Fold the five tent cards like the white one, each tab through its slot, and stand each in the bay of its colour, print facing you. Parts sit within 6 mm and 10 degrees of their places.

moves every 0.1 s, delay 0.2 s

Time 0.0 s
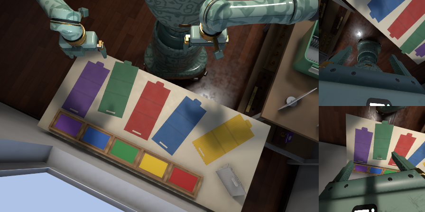C577 R438698344500600501600500501110e400657404 L541693348500600500400500499110e612642359

hold
L500500501
L498501502501499501500
R500499501 L496502505504498503500
L493503508506497505500e500504498
L490505511509496506500e501506497
L487505514512495508500e502511495
L484504516514493510500e504515494
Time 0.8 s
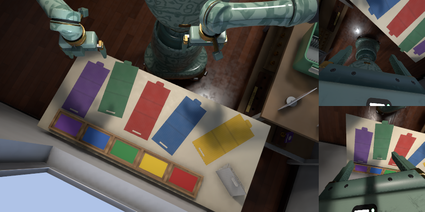C577 R438698344500600501600500501110e400657404 L538695351495600507400496496110e612644358

L481503519517491511500e503515494
L478500521520489512500e503517494
L475497522523487512500e505521493
L473492521526485513500e505523493
L471487519530482513500e504526493
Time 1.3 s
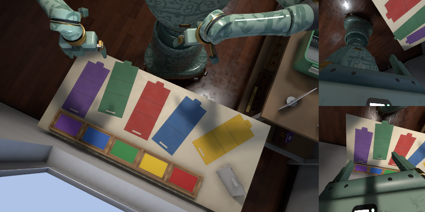C577 R438698344500600501600500501110e400658404 L528696360473590535405481475110e614653354

L470481515534480513500e506528494
L470475508538478512500e506529495
L471471498541476510500e507531496
L473469487545474508500e507534497
L476469475549473507500e508536499
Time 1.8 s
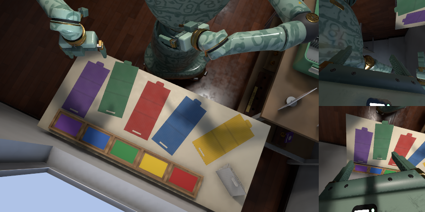C577 R438698344500600501600500501110e400657404 L512686368438548562426491433110e616667351

L479472461552473506500e506535500
L481478445552471504500e504532501
L484487430550469502500e503527502
L489497420547467501500e501520502
L495507416544467499500e499514501
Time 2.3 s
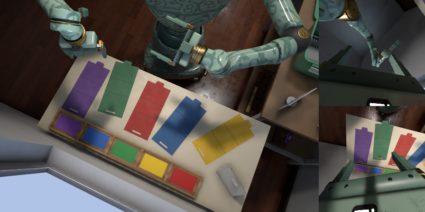C577 R438698344500600501600500501110e400657404 L500672347408490537464558427110e618683351

L502519417542467496500e498510500
L510531422542468495500
L518542431542469494500
L524551441542471493500e497508500
L528558454541472492500e497509500
